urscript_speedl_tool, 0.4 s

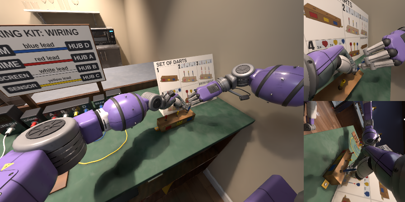R 196 319 384, -39 84 37, -85 -18 -50, 6, tips 15 31 125, 16 62 125, 6 44 74, -10 40 66. L 179 351 391, 80 58 -14, -18 0 -98, 0, tips 12 -44 124, 17 -51 125, 6 -44 67, -10 -41 60. Base. Head -24 38. Camera 428, 0 62 79, 100 0 0

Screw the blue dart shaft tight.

speedl(in_tool([0.003, 0.000, -0.001, -0.11, -0.51, -0.47]), a=5) # right
rq_move(238) # right
set_thumb([0.000, 0.000, 0.000]) # right
set_index([0.000, 0.000, 0.000]) # right
set_middle([0.000, 0.000, 0.000]) # right
set_ring([0.000, 0.000, 0.000]) # right
speedl(in_tool([0.000, 0.000, 0.000, 0.00, 0.00, 0.00]), a=5) # left
rq_move(255) # left
set_thumb([0.000, 0.000, 0.000]) # left
set_index([0.000, 0.000, 0.000]) # left
set_middle([0.000, 0.000, 0.000]) # left
set_ring([0.000, 0.000, 0.000]) # left
set_base([0.000, 0.000, 0.000])
set_head([0.00, 0.00])
